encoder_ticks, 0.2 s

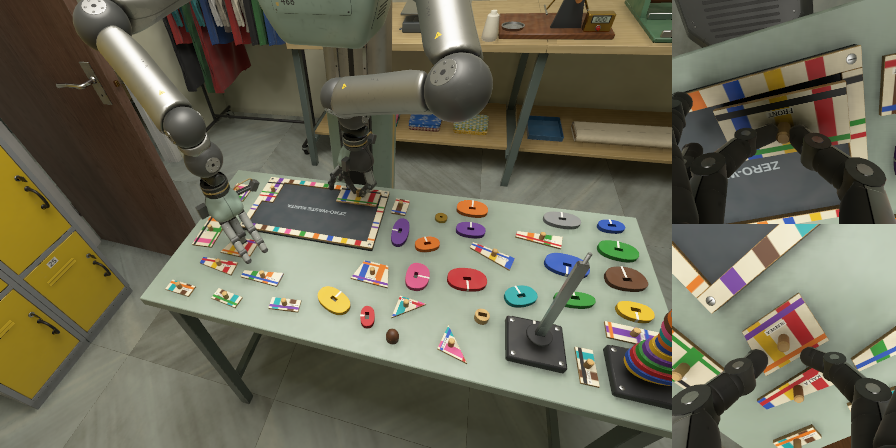R joints 83 19 -117 91 -61 -7 96, 492 -96 832, 0 -1 -100, 42 91 -1, 26, tips 0 -23 145, 23 102 129, 0 21 147, -23 102 129. L joints 70 28 -120 132 -72 -40 91, 231 130 828, 0 0 -100, 21 98 0, 7, tips 0 13 145, 23 -79 145, 0 -12 147, -23 -77 145. Torso joints 821. Base. Camera 926 450 1478, -61 -35 -71, -42 90 -10
2996,2268,719,3080,1351,1968,3138,26,0,-23,145,23,102,129,0,21,147,-23,102,129,2840,2361,686,3550,1232,1597,3080,7,0,13,145,23,-79,145,0,-12,147,-23,-77,145,821,0,0,2048

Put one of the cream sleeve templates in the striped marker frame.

2978,2261,713,3057,1364,1962,3124,16,0,-18,145,23,103,129,0,17,147,-23,103,129,2833,2363,684,3544,1238,1588,3083,0,0,4,141,23,-78,145,0,2,141,-23,-77,145,821,0,0,2048
